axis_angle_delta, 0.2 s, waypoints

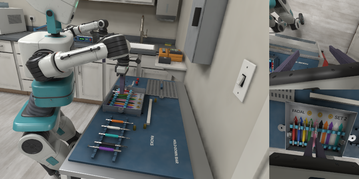R 415 -31 75, 0 0 -100, -35 -94 0, 11. L 329 400 160, 0 0 -100, 0 100 0, 128. Base. Camera 247 -973 533, 23 88 -42, 97 -22 7

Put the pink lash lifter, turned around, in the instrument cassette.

right position: 0.0 0.0 -0.6; rotation: 0.14 -0.21 0.97 0.2; gripper: 0.0
left position: 0.0 0.0 0.0
base: 0.0 0.0 0.0
